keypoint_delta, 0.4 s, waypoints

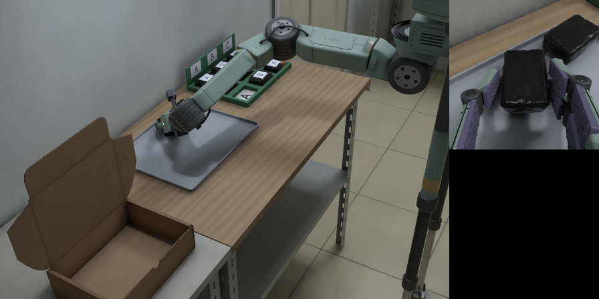R -218 964 1462, -32 59 74, 92 0 39, 57. Base. Camera 999, -3 59 81, 100 5 0

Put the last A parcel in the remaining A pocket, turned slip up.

R501495500507501503491501496
